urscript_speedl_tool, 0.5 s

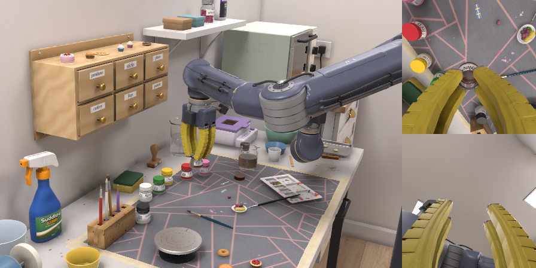R 360 293 1486, 0 -100 0, -80 0 -60, 51. L 13 532 1379, -1 100 0, 72 0 -70, 13. Camera 664, 2 32 95, 100 -5 0

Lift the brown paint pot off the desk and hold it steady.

speedl(in_tool([0.000, 0.000, 0.000, 0.00, 0.00, 0.00]), a=5) # right
rq_move(139) # right
speedl(in_tool([0.150, 0.083, -0.185, 0.00, 0.01, -0.15]), a=5) # left
rq_move(234) # left
